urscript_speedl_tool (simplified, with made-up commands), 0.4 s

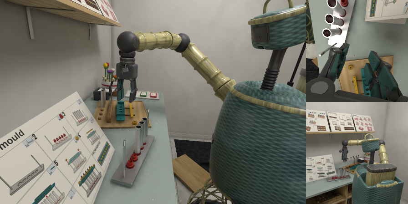R -101 246 709, 0 100 -1, -97 0 25, 46. Base. Camera 474, 3 35 94, 100 -8 0

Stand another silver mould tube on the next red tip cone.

speedl(in_tool([-0.170, 0.171, -0.017, 0.00, 0.00, 0.00]), a=5)
rq_move(151)
set_base([0.000, 0.000, 0.000])
